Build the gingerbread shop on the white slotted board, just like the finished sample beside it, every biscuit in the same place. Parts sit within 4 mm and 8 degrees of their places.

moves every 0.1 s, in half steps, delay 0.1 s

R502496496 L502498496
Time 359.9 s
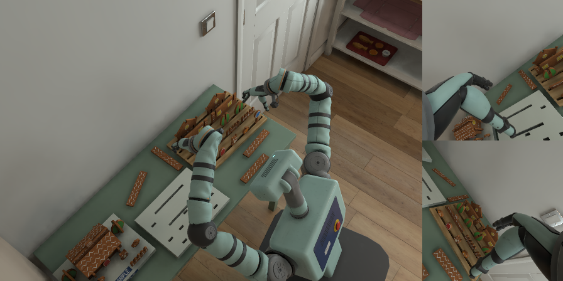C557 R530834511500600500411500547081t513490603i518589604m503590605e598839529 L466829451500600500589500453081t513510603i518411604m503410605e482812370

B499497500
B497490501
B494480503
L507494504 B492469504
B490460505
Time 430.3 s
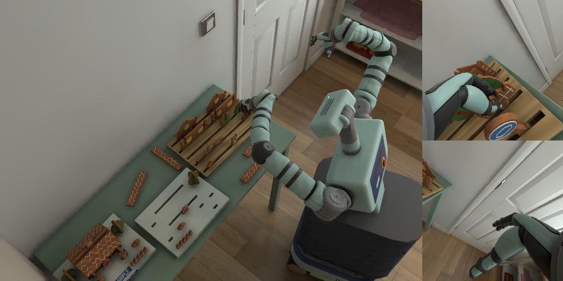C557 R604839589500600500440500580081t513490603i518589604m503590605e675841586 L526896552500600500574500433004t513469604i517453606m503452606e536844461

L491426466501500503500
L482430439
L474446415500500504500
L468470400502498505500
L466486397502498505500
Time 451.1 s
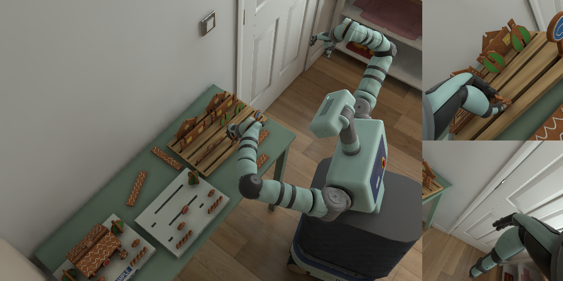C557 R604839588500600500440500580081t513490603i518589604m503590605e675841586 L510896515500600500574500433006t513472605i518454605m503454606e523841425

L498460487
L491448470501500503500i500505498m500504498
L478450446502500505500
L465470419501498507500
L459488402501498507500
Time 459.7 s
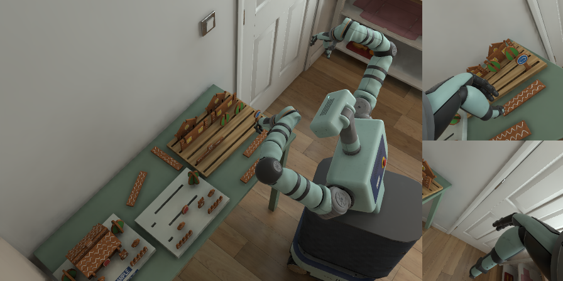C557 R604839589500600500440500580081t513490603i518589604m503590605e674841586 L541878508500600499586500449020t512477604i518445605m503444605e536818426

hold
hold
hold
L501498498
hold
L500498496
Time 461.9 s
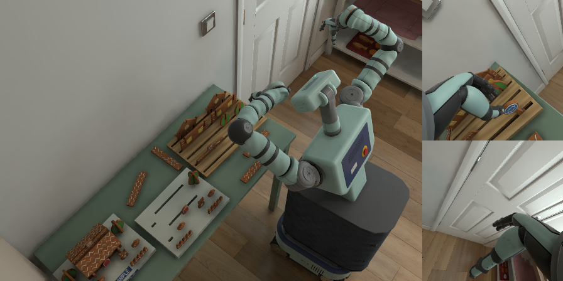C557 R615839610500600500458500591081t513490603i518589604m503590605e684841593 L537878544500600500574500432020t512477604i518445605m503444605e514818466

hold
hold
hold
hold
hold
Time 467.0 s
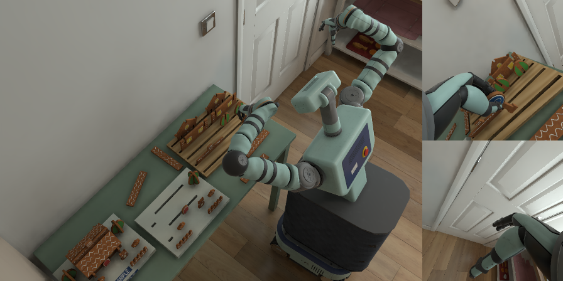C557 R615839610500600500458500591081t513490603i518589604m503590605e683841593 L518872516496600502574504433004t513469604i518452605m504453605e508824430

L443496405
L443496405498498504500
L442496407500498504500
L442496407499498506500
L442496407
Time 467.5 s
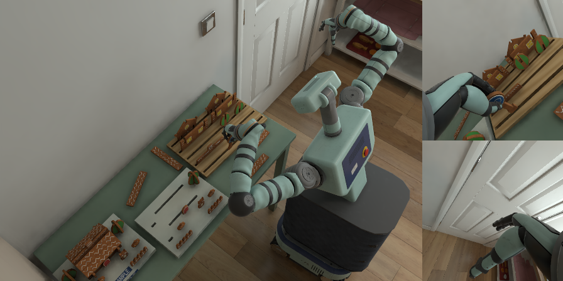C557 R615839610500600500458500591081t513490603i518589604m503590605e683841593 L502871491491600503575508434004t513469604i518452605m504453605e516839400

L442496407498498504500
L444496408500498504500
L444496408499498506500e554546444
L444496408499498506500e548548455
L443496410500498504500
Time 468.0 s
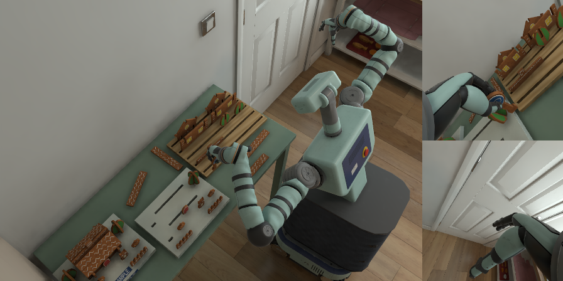C557 R615839610500600500458500591081t513490603i518589604m503590605e683841593 L487871468488599503575511435004t513469604i518452605m504453605e529850384

L443494410500498504500
L444494408499498506500
L444494408e526526484
L446494409500498504500e516528490
L445496411499498506500e513522493
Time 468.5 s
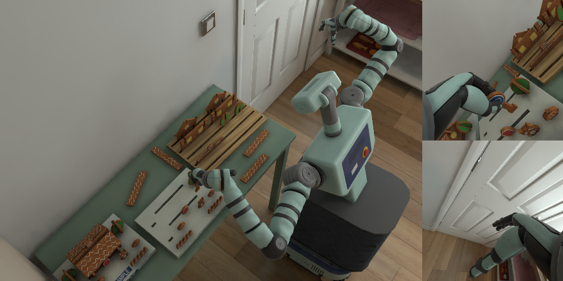C557 R615839610500600500458500591081t513490603i518589604m503590605e683841593 L470870440484599504575515436004t513469604i518452605m504453605e541861376

L443496410499498506500e503510499
L443494410500498504500e497508501
L445492411500498504500e488506505
L445496411499498506500e488500505
L447512416499498506500e494492503
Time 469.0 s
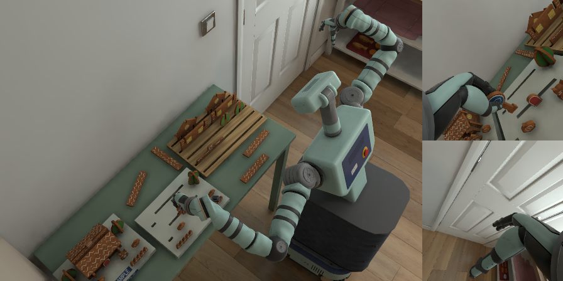C557 R614839610500600500458500591081t513490603i518589604m503590605e683841593 L455870417480598504575518436004t513469604i518452605m504453605e541864376

L452530423499498506500
L466554444
L479570467e504504497
L491558486e506502497
L500536496e508506497
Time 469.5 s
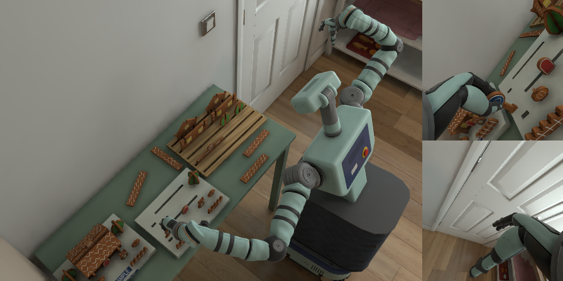C557 R614839610500600500458500591081t513490603i518589604m503590605e683841593 L445885401477597504575520437004t513469604i518452605m504453605e541864376

L502516501e500504500
hold
hold
hold
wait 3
L504494502
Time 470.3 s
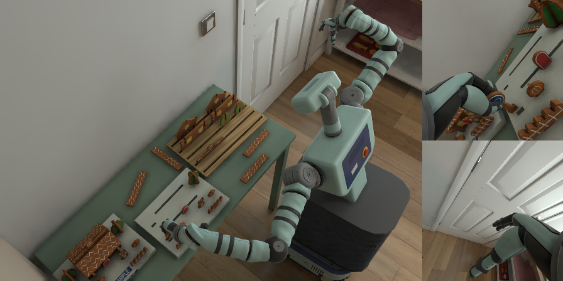C557 R614839610500600500458500591081t513490603i518589604m503590605e683841593 L445887401477597504575520437004t513469604i518452605m504453605e541865375

hold
hold
hold
L505496498501502503500
L508496497502508510500
L511498497502510510500e509504496
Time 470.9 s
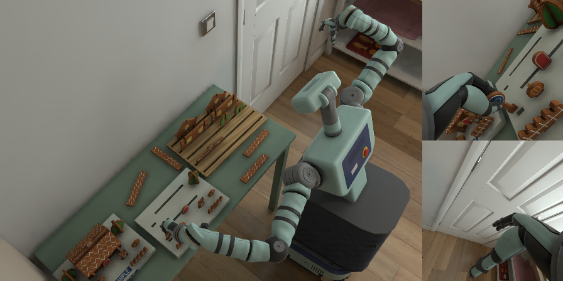C557 R614839610500600500458500591081t513490603i518589604m503590605e683841593 L445887401476597504575521437004t513469604i518452605m504453605e542865375

L511502497e506492497
L510504498e508496497
L509504500e505500498
L509502500
L512502499
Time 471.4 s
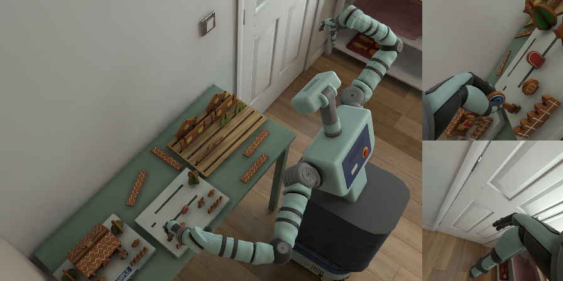C557 R614839610500600500458500591081t513490603i518589604m503590605e683841593 L447889401472596506571524434004t513469604i518452605m504453605e545866374

L512502499
L507500499
L502500501499500497500
L496498503497502492500
L490498502498502487500
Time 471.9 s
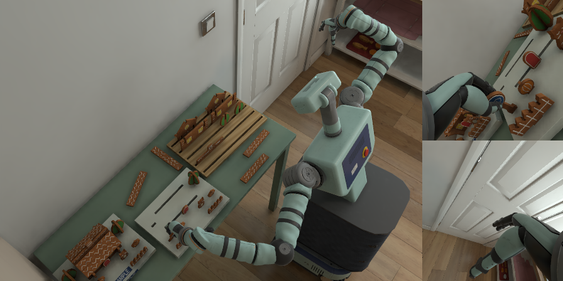C557 R615839610500600500458500591081t513490603i518589604m503590605e683841593 L449890401474596505571523433004t513469604i518452605m504453605e545865374

L488498501498500486500
L490496502498500486500
L490496502497500485500
L488496501496500482500
L488498501496500482500
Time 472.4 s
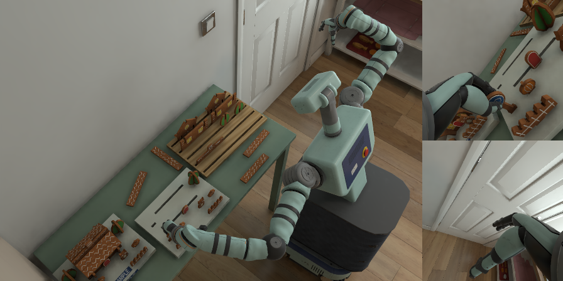C557 R614839610500600500458500591081t513490603i518589604m503590605e683841593 L445890401489599503573511432004t513469604i518452605m504453605e536859378

L495500502497500489500t501493498
L499504502499500497500
L502506501
L503506499
hold
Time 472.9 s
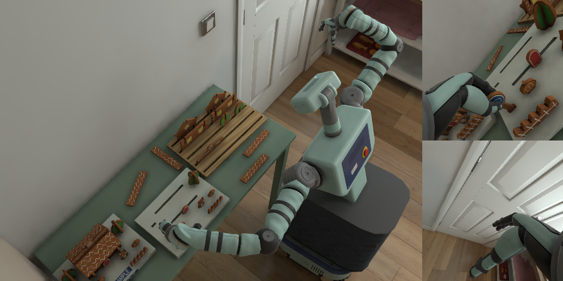C557 R614839610500600500458500591081t513490603i518589604m503590605e683841593 L444892401496600502573505432004t513469604i518452605m504453605e534857379

hold
hold
Lt500496499i500502499m500502499
Lt500499500i500501500m500501500
Lt500501500i500499500m500499500
Lt500501500i500498500m500498500
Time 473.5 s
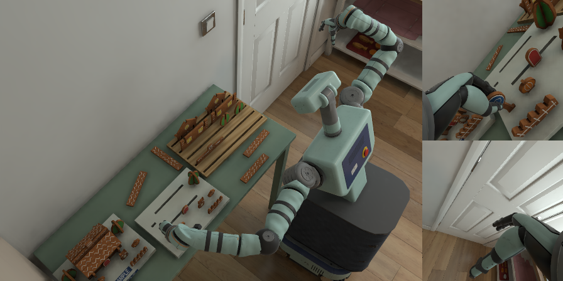C557 R614839610500600500458500591081t513490603i518589604m503590605e683841593 L444893401496600502573505432006t513470605i518452605m504453605e534857379

Lt500502500i500497500m500497500
Lt500503500i500497500m500497500
Lt500505500i500495500m500493500
Lt500505500
hold
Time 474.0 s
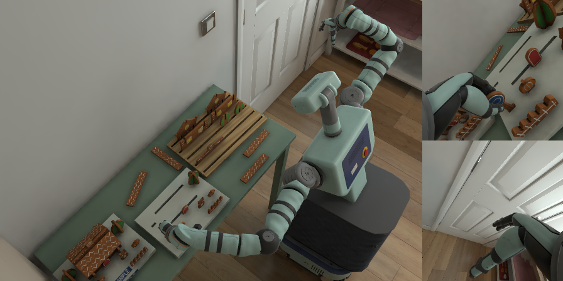C557 R614839610500600500458500591081t513490603i518589604m503590605e683841593 L444893401496600502573505432014t513474605i518447605m504447605e534857379

Li500498500
L502490501
L502476501
L504456502
L505430503
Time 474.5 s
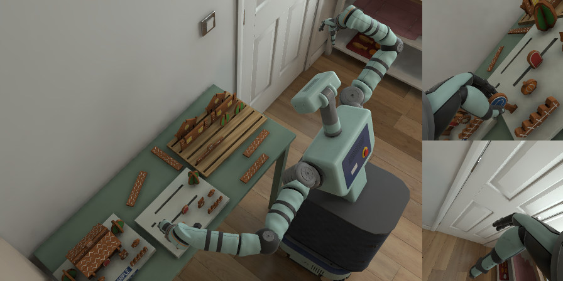C557 R614839610500600500458500591081t513490603i518589604m503590605e683841593 L444889402496600502573505432020t513477605i518445605m504444605e534857380

L512424520
L525442556
L534466583e506502497
L540484593501500498500e504504497
L541494598e500498500
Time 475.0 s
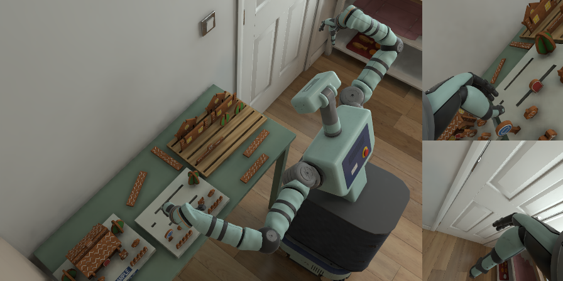C557 R615839610500600500458500591081t513490603i518589604m503590605e683841593 L451875418496600502574504432020t513477605i518445605m504444605e534855379

L543498599501500498500e496494503
L543498599501500498500e490492506
L541498598e483488511
L541496598e478482516
L541498598501500498500e471482521
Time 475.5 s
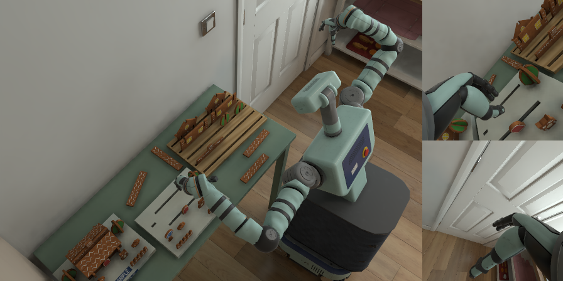C557 R615839610500600500458500591081t513490603i518589604m503590605e683841593 L462875445496600501574503433020t513477605i518445605m504444605e532852381

L541498598
L541496598501502498500
L542496596
L542498596501500498500
L541498598
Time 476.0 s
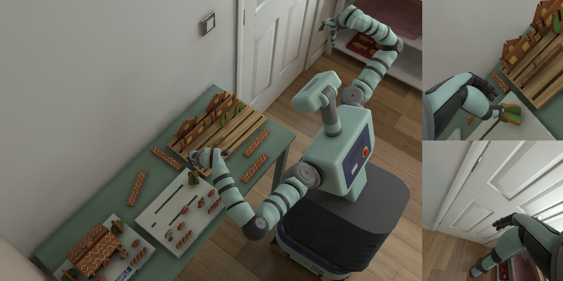C557 R615839610500600500458500591081t513490603i518589604m503590605e683841593 L473875473498600500574502433020t513477605i518445605m504444605e522845391

L541496598
L541496595501500498500
L541498595
L541498595e461466584
L542496596
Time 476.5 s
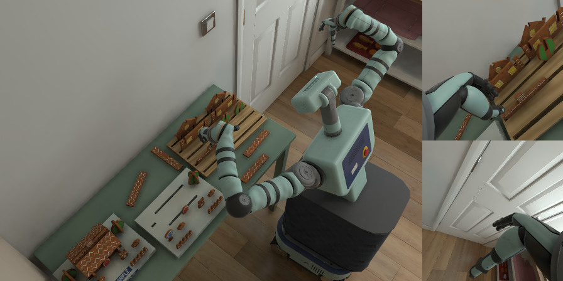C557 R615839610500600500458500591081t513490603i518589604m503590605e683841593 L483876498499600500574501433020t513477605i518445605m504444605e511839406

L542494596500500500500
L541496595501500498500
L541498595
L541498595e494476603
L537506589
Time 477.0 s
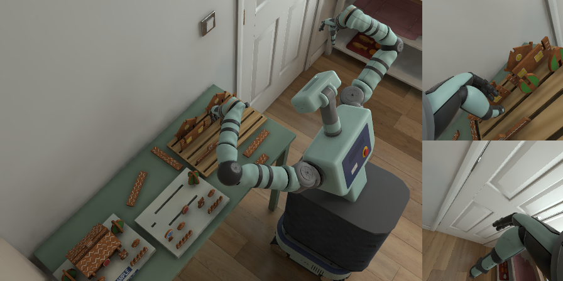C557 R615839610500600500458500591081t513490603i518589604m503590605e683841593 L495875528500600499574500433020t513477605i518445605m504444605e504829438

L533520576
L522532552501500498500
L510534523
L503524504502500501500
L500510496
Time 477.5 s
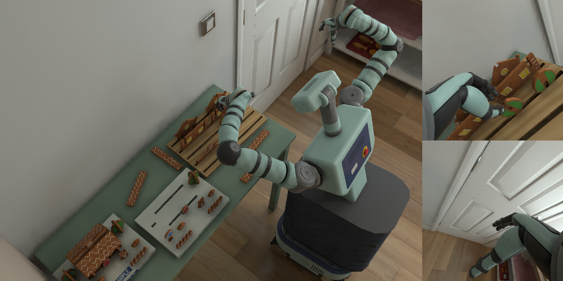C557 R615839610500600500458500591081t513490603i518589604m503590605e683841593 L500883541500600499574499433020t513477605i518445605m504444605e503830452

hold
hold
hold
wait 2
L498498495
hold
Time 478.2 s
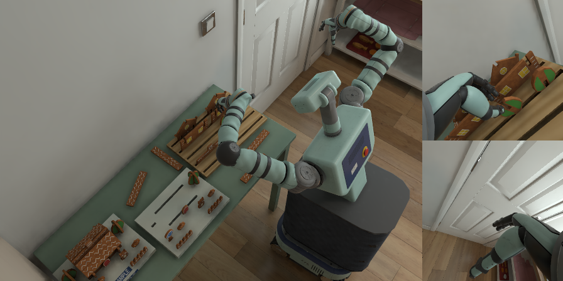C557 R615839610500600500458500591081t513490603i518589604m503590605e683841593 L500884541500600500574500433020t513477605i518445605m504444605e503830452

hold
hold
L499508497
L498522499
L498534499
L501542498
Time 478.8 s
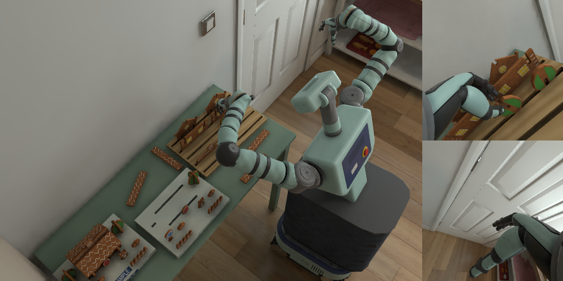C557 R615839610500600500458500591081t513490603i518589604m503590605e683841593 L499887541500600500574500433020t513477605i518445605m504444605e502832452

L502546496
L502546496
L501536498
L501526498
L502512496
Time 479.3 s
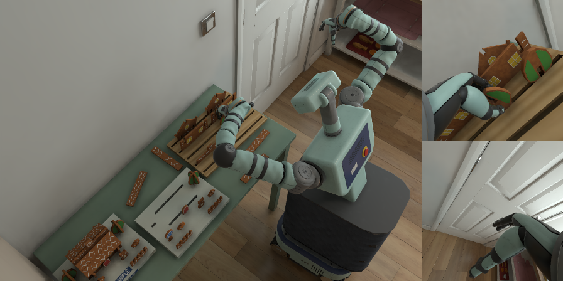C557 R615839610500600500458500591081t513490603i518589604m503590605e683841593 L499899541500600500574500433020t513477605i518445605m504444605e500837454

hold
hold
Lt500496500i500502500m500503500
L499498497t500494500i500504500m500505500
Lm500505500
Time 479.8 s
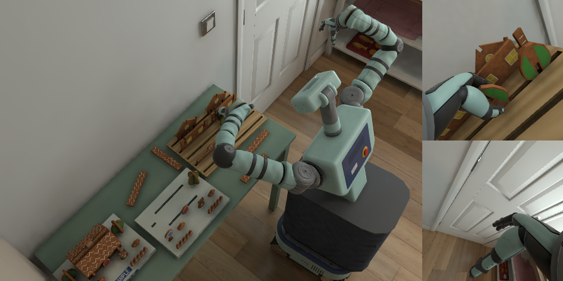C557 R615839610500600500458500591081t513490603i518589604m503590605e683841593 L499901541500600500574500433017t513475605i518445605m504445605e500838454

Lt500495500i500504500m500505500
Lt500495500i500504500m500505500
Lt500495500i500504500m500505500
Lt500495500i500504500m500506500
Lt500498499i500501500m500501499
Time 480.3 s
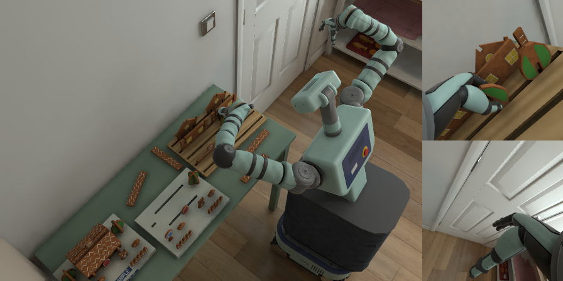C557 R615839610500600500458500591081t513490603i518589604m503590605e683841593 L499901541500600500574500433005t513469605i518451605m504452606e500838454

Lt500494498i500502499m500502498
Lt501490496i499504498m500503497
L501496498m500504498
L501488498i499505498
L501480498
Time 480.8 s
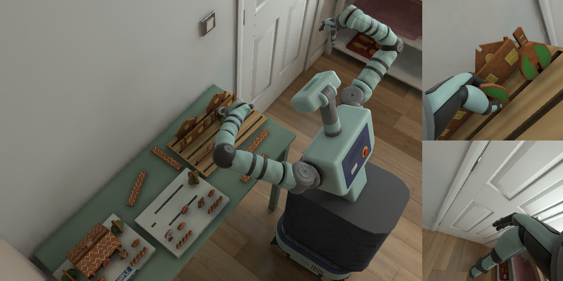C557 R615839610500600500458500591081t513490603i518589604m503590605e683841593 L499901541500600500574500433004t513468604i517451605m503452605e500838454

L502474496
L500466496
L496448491
L491430482e511470474
L479428458501500503500
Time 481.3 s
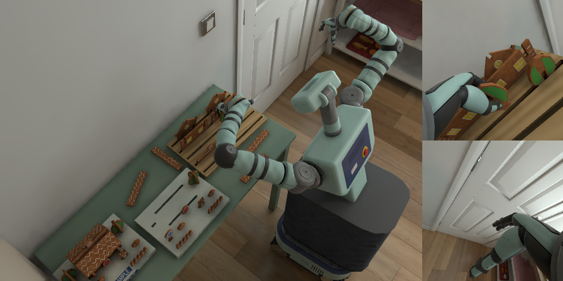C557 R615839610500600500458500591081t513490603i518589604m503590605e683841593 L498888539500600500574500433004t513468604i517451605m503452605e502832450

L464436434502500505500
L453460417500500504500
L449482408500498504500
L446492404500498504500
L445494406500498504500
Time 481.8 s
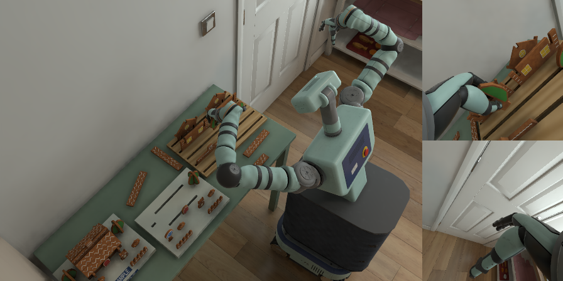C557 R615839610500600500458500591081t513490603i518589604m503590605e684841593 L487879520496600501575504433004t513468604i517451605m503452605e503832431

L447494407500498504500
L448494405499498506500
L448496405499498506500t500492498
L447496407500498504500
L447494407500498504500
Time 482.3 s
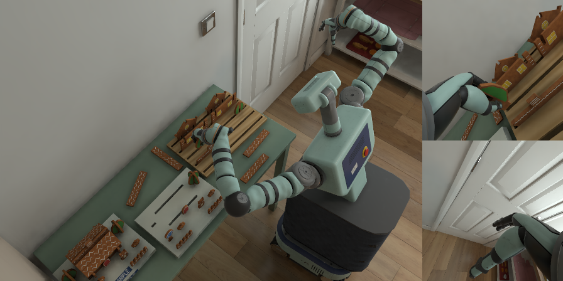C557 R615839610500600500458500591081t513490603i518589604m503590605e683841593 L470878491491600502575508435004t513468605i517451605m503452605e512841403

L449494408500498504500
L449494408502498505500
L449494408501498507500
L448494405
L447494407500500504500
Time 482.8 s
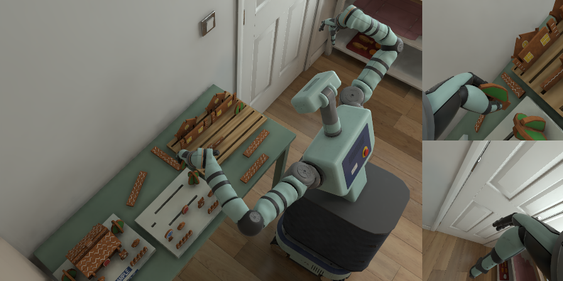C557 R615839610500600500458500591081t513490603i518589604m503590605e683841593 L455878465486599503576512436004t513468605i517451605m503452605e522846390

L449494408501498507500e520516479
L449494408
L449494408500498504500t499491497
L449494408499498506500
L449492408501498507500
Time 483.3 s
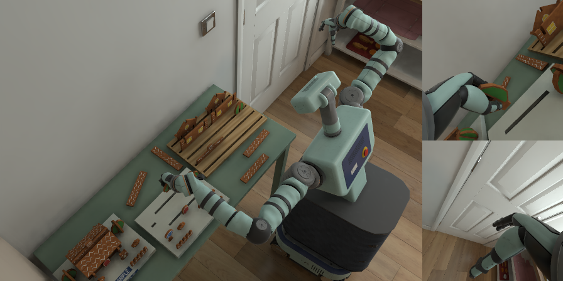C557 R614839610500600500458500591081t513490603i518589604m503590605e683841593 L441877442482598503576516437004t512468605i517451605m503452605e527848386

L449496408501498507500
L450514413499498506500
L456534421499498506500
L469554443
L482568466
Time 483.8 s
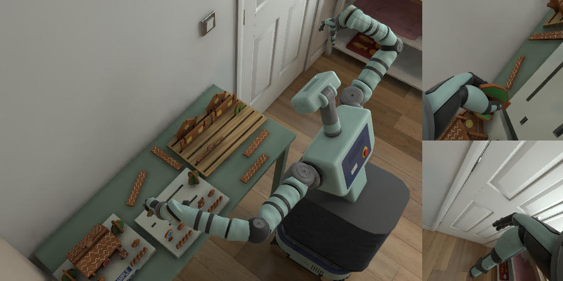C557 R614839610500600500458500591081t513490603i518589604m503590605e683841593 L427884418477597504576520438004t512468605i517451605m503452605e525849387

L494558486
L502538496
L503516499
hold
hold
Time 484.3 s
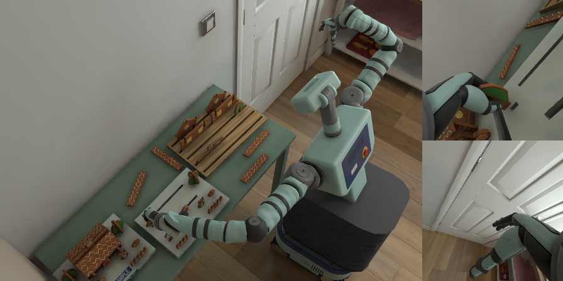C557 R614839610500600500458500591081t513490603i518589604m503590605e683841593 L426894416477597504576520438004t512468605i517451605m503452605e524849387

L504496502
hold
L504498502499504502500
L505500503499510502500
L509502505497512501500
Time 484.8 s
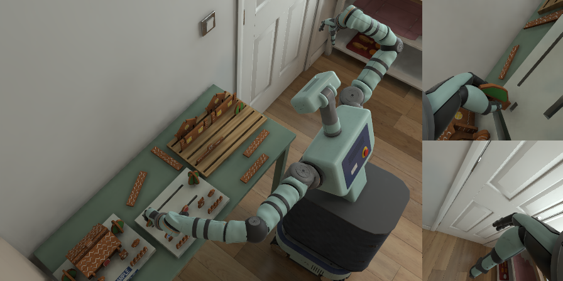C557 R614839610500600500458500591081t513490603i518589604m503590605e683841593 L426895416476597504574521436004t512468605i517451605m503452605e524849387

L510502503
L511502501
L512502499
L512502499
L509500500
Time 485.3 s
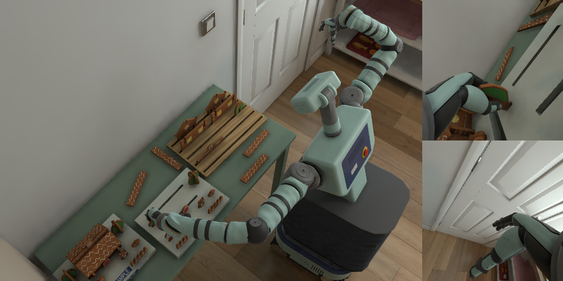C557 R614839610500600500458500591081t513490603i518589604m503590605e683841593 L428897417476597504571520433004t512468605i517451605m503452605e526850386

L504500500501500498500
L497500501499502488500
L492498503497502480500
L487498502496500478500
L487498502496500473500
